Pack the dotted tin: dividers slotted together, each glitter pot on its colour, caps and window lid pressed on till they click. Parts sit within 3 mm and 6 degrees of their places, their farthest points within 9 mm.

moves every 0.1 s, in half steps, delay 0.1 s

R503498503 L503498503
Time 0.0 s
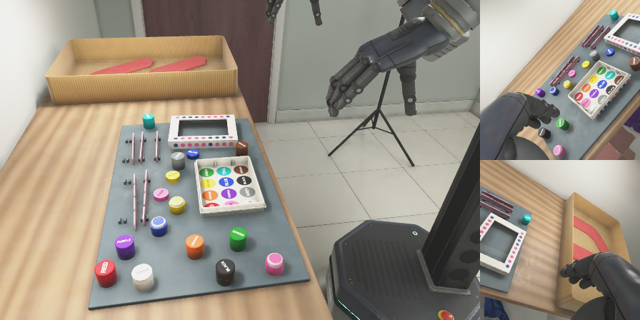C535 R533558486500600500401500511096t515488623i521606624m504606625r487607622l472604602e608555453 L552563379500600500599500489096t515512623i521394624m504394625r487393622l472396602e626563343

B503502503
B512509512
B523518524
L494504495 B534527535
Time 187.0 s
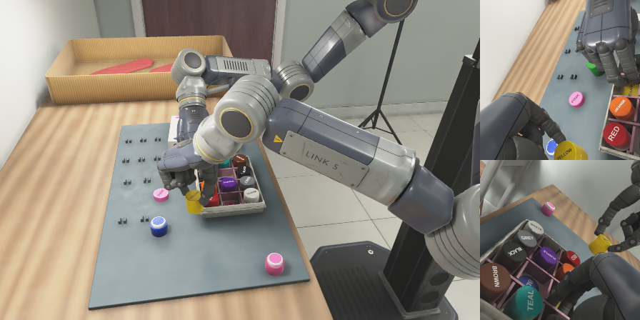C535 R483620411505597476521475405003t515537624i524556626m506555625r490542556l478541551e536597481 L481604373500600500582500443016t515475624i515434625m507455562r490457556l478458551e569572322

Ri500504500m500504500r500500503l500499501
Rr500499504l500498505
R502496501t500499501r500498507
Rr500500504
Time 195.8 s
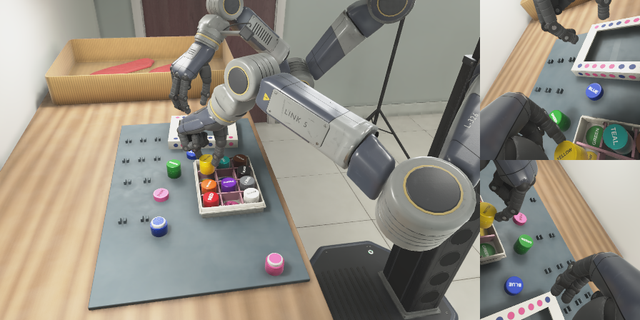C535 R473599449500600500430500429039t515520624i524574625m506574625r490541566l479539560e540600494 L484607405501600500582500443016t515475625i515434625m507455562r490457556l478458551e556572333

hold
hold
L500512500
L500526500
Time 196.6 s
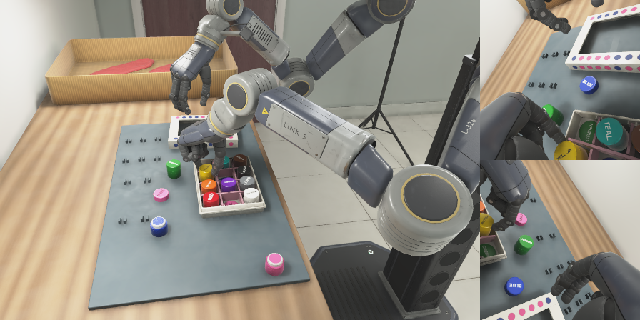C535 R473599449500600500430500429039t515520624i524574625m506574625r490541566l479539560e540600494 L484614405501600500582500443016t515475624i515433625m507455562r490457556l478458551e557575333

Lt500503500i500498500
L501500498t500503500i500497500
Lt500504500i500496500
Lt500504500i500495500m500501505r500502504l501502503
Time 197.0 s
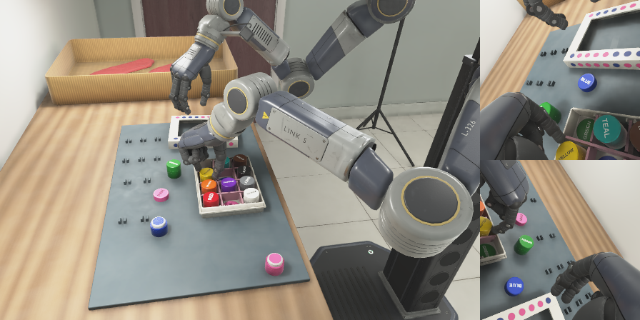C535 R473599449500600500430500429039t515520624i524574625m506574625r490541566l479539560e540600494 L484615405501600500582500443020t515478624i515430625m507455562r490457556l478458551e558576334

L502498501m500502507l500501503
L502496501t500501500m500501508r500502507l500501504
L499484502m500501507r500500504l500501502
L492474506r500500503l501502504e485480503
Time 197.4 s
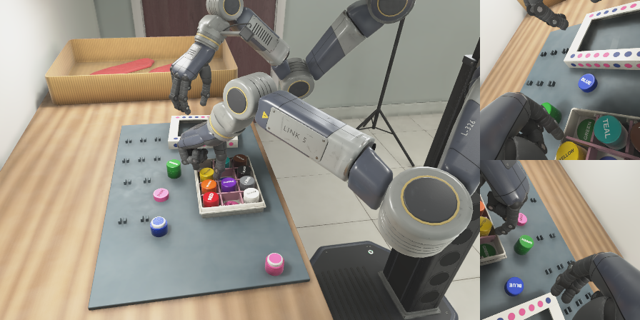C535 R473599449500600500430500429039t515520624i524574625m506574625r490541566l479539560e540600494 L484615405501600500582500443025t515481624i515426625m507456570r490459561l478459555e558576334

L469470515m500500503r500500502e466470519
L443474525r500500502l501501503e454470537
L430486530r500500502e449474548
L432498531499500502500r500500502l500500502
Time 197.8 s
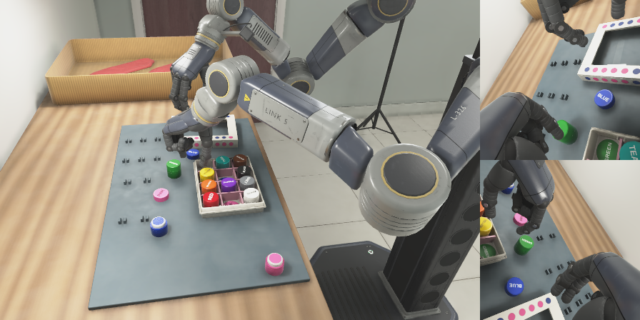C535 R474599449500600500430500429039t515520624i524574625m506574625r490541566l479539560e540600494 L475609409501600500582500443024t515481624i515426625m507457574r490459564l479461558e551571338

L449504523
L473508514500502503500r500501501
L491506505
L500502500
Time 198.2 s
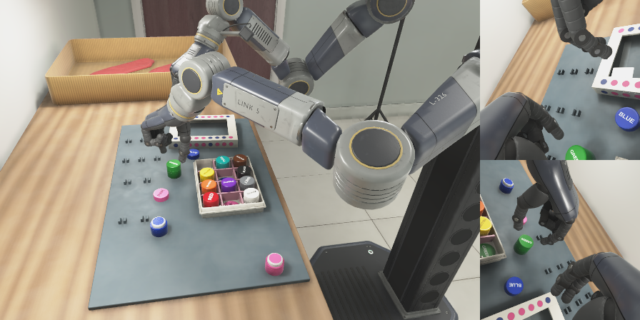C535 R473599449500600500430500429039t515520624i524574625m506574625r490541566l479539560e540600494 L465610414500600500582499443024t515480624i515426625m507456574r490459566l479461560e544568347

R503498500
hold
L503502500
L503510500500498500500
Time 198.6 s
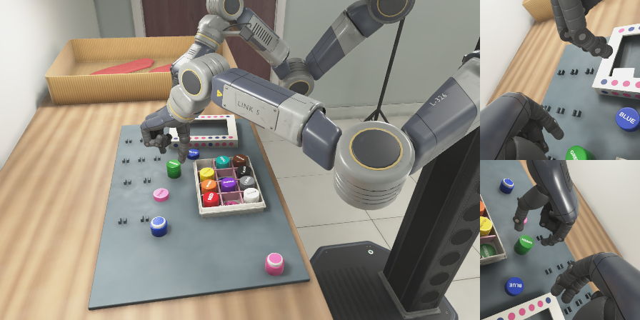C535 R474599449500600500430500429039t515520624i524574625m506574625r490541566l479539560e540600494 L465611414500600500582500442024t515480624i515426625m507456574r490460566l479461560e544568347

L504520498
L504526498
L503524500t500495500i500504500
L502514501i500505500
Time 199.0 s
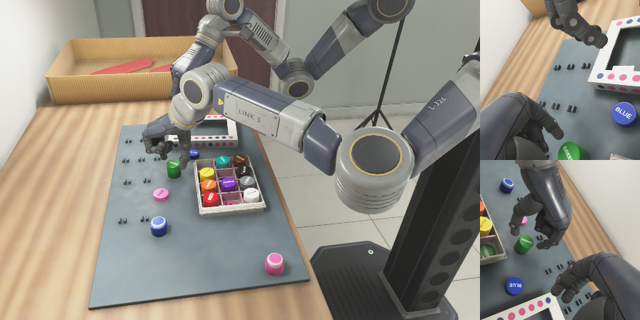C535 R474599449500600500430500429039t515520624i524574625m506574625r490541566l479539560e540600494 L465615413500600500582500443024t515480624i515426625m507456574r490460566l479461560e545571347

L503506500t500495500
Lt500495500i500505500
Lt500496500i500505500
Lt500495500i500505500
Lt500497499i500504499l500500499
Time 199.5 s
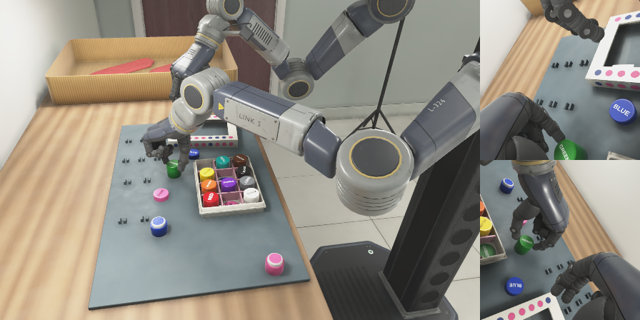C535 R474599449500600500430500429039t515520624i524574625m506574625r490541566l479539560e540600494 L465617413500600500582500443016t515474625i515431626m507456574r490460566l479461560e545572347

L502496501t501492498i501508498m500500498r500500498l500499498
L503484500t501489497i502511497m500500497r500500497l501500497
L507468501m500500497l501499497
L523450501t501488497i502512497m500500497r500500497e500478484
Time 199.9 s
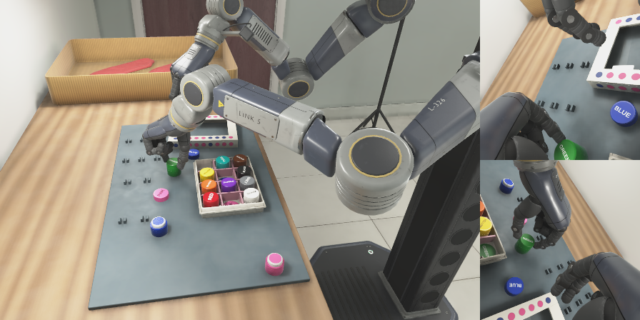C535 R473599449500600500430500429039t515520624i524574625m506574625r490541566l479539560e540600494 L465615413500600500582500443014t515473624i515433625m507456572r490460564l479461558e545571347

L541440503i501512497m500500497r500500497l501500498e505476475
L565458507500498500500m500500497l500500498e514492470
L574484508m500500497r500500497l500500498e523508470
L559504505
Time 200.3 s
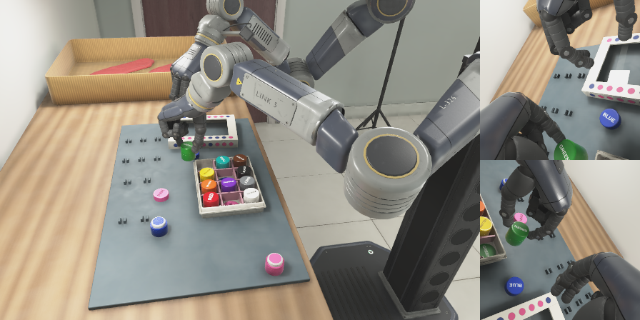C535 R474599449500600500430500429039t515520624i524574625m506574625r490541566l479539560e540600494 L475605415499600500583500444014t515473624i515433625m507456568r490460561l479460555e547568342

L537510502m500500497r500499497l500499498
L517510501
L504502501m500500497r500499498l500499498
hold
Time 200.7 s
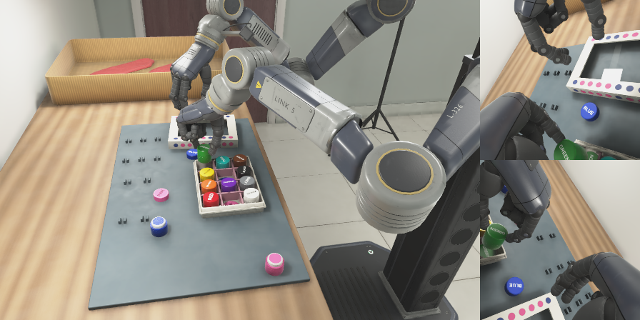C535 R473599449500600500430500429039t515520624i524574625m506574625r490541566l479539560e540600494 L482607415500600500583500444014t515473624i515433625m507456565r490459558l479459553e550571339

hold
L504512498m500499499r499499499l500499499
L506524500
L506532500
L503530500t500491498i501509498
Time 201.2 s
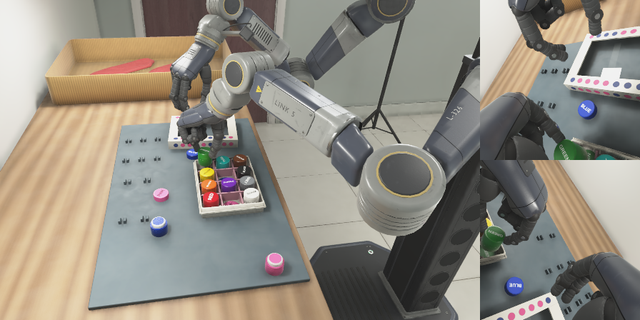C535 R474599449500600500430500429039t515520624i524574625m506574625r490541566l479539560e540600494 L482610415500600500583500444014t515473624i515433625m507455563r490458557l478458551e551572339

L501522498t500497499i500503499
L501512498t500501500i500499500
Lt500502500i500498500
L502500501t500503500i500497500
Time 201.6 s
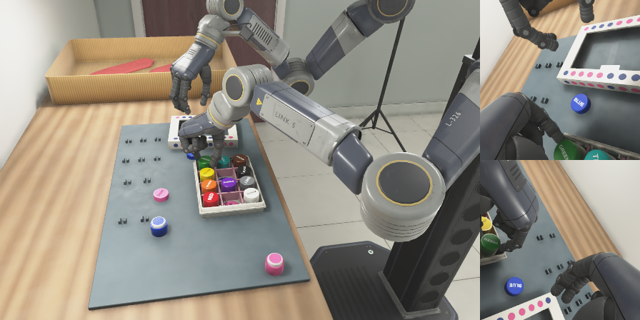C535 R473599449500600500430500429039t515520624i524574625m506574625r490541566l479539560e540600494 L482615415500600500583500444016t515474624i515432625m507455563r490458556l478458551e552575339

Lt500504500i500496500
Lt500505500i500496500m500501505r500500503l500501501
Lm500501506r500501504l501503503
L503496500m499500507r500501507l501502506
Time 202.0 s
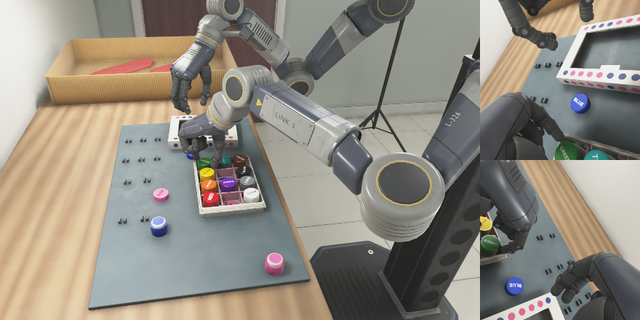C535 R474599449500600500430500429039t515520624i524574625m506574625r490541566l479539560e540600494 L482615415500600500583500444021t515477624i515428625m507455563r490458556l478458551e552575339

L506484500m499500506
L513470497m500500505r500501504l500500504e498482490
L537462490m500500502r500500502
L565464482m500500502r500500502l500500502
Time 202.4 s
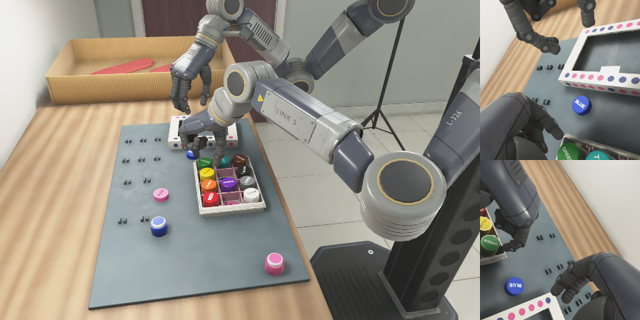C535 R473599449500600500430500429039t515520624i524574625m506574625r490541566l479539560e540600494 L483612415500600500583500444024t515480624i515426625m506456572r490459564l479460557e552573338

L582480477
L583496479
L563508485m500500501e536512473
L539512491
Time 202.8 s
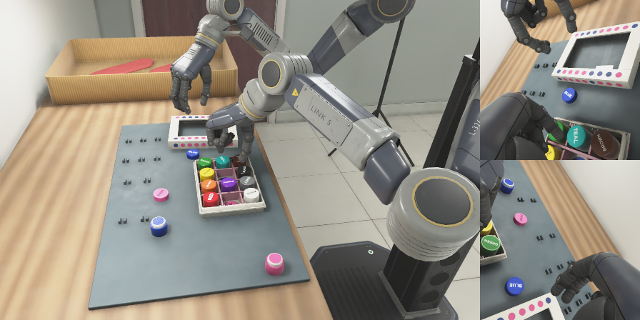C535 R474599449500600500430500429039t515520624i524574625m506574625r490541566l479539560e540600494 L499607410499600500583501444024t515480624i515426625m506457573r490459566l478461559e561575330

L517508496
hold
hold
hold
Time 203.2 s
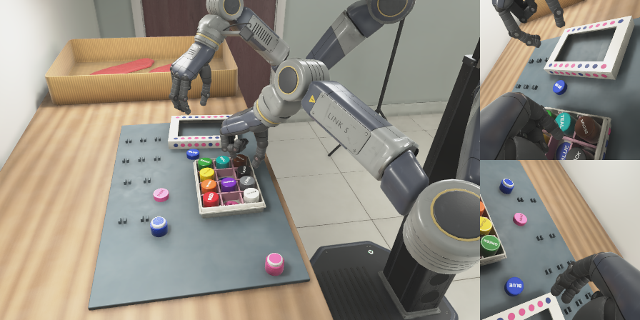C535 R473599449500600500430500429039t515520624i524574625m506574625r490541566l479539560e540600494 L504609409500600500583500444024t515480624i515426625m506457574r490459566l478461559e564576328

L501510498500502500500
L503522497
L503526497
L503522500t500496500i500505500
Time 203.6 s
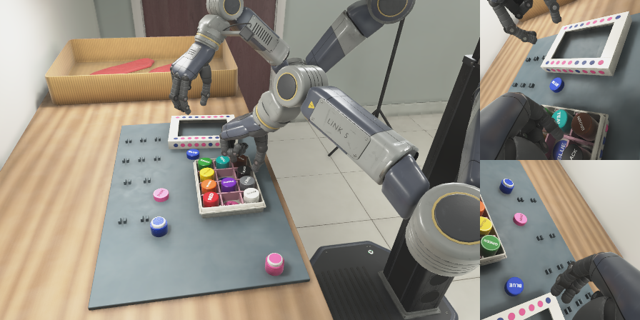C535 R474599449500600500430500429039t515520624i524574625m506574625r490541566l479539560e540600494 L504612408500600500582500443024t515480624i515426625m506457574r490459566l478461559e565578328

L503514500t500495500
L503506500t500495500i500505500
L500502500t500496500i500506500
Lt500496500
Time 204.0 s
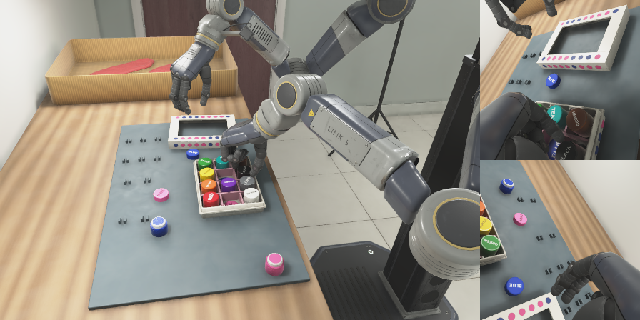C535 R474599449500600500430500429039t515520624i524574625m506574625r490541566l479539560e540600494 L504615408500600500582500443017t515476624i515430625m506457574r490459566l478461559e567580328

Lt500499500i500506500
Lt501497499i501504499
L503498500t501492498i502508498m500500497r500500498l501500498
L503496500t501490498r500500497
L502494501i501508498m500500497l501499497
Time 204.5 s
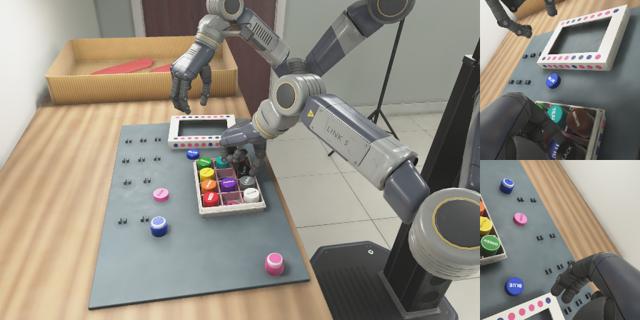C535 R474599449500600500430500429039t515520624i524574625m506574625r490541566l479539560e540600494 L504615408500600500582500443015t515475624i515433626m506457574r490459565l478461559e566580328

L502496504t500490498m500500497r500500497
L502498504t500493499i500507499
L502500504t500498500i500502500m500501500r500500501l500501500
L502502501t500501500i500499500m500500502l500501501
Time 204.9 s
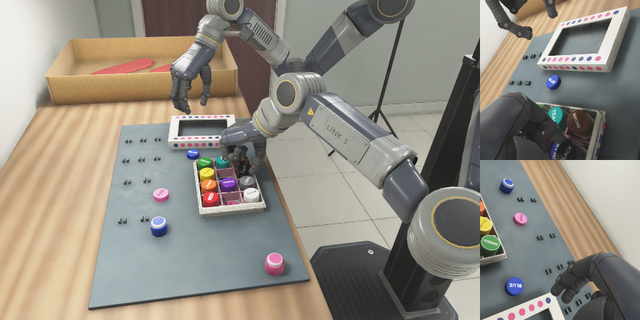C535 R474599449500600500430500429039t515520624i524574625m506574625r490541566l479539560e540600494 L504615409500600500582500443015t515474624i515433626m506457569r490459562l479460556e566579328

Lt501502500i501498500
Lt501504500i501497500l500500501
Lt500504500i500496500
Li500495500m500500501r500500501l500500501
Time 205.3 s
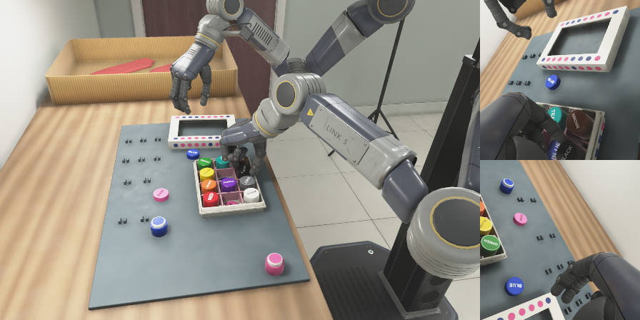C535 R474599449500600500430500429039t515520624i524574625m506574625r490541566l479539560e540600494 L504615409500600500582500443018t515477624i516431626m506457571r490459563l479461557e566580328

Li499496500m500500502r500500502l500500502
Lm500500502
L502496501m500500502
L500484500r500500501
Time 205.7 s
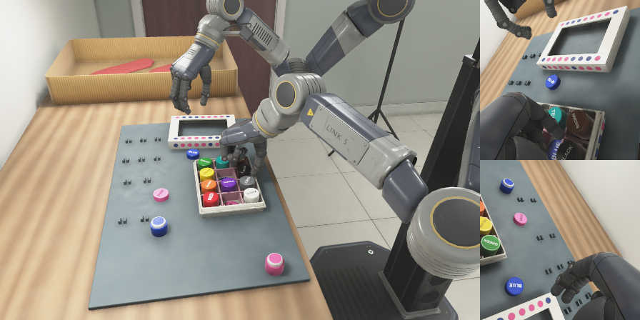C535 R474599449500600500430500429039t515520624i524574625m506574625r490541566l479539560e540600494 L504615409500600500582500443024t515480625i515426626m506457573r490459565l478461559e566580328

L490474497i500500499
L462478486
L431488476e472474508
L411496469e466472513
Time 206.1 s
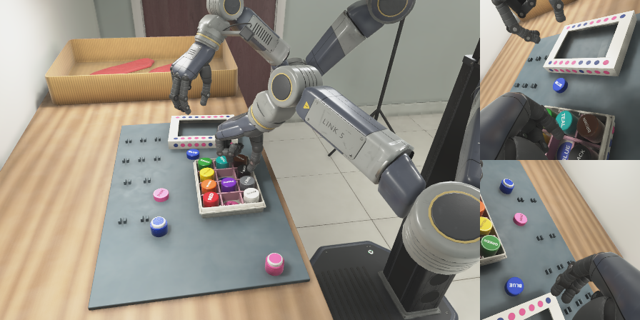C535 R474599449500600500430500429039t515520624i524574625m506574625r490541566l479539560e540600494 L500611407500600500582500443024t515480625i515426625m506457574r490460566l478460559e564577329

L403498466e463476519
L401498466499502502500e461478525
L403500466e460480532
L409506468e462484536
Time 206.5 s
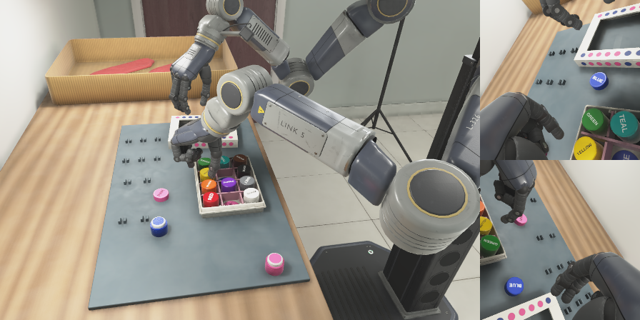C535 R473599449500600500430500429039t515520624i524574625m506574625r490541566l479539560e540600494 L479611401500600500582499442024t515480625i515426625m506457574r490460566l478460559e556571332

L424514473e465490536
L452520483
L478524492
L495516496
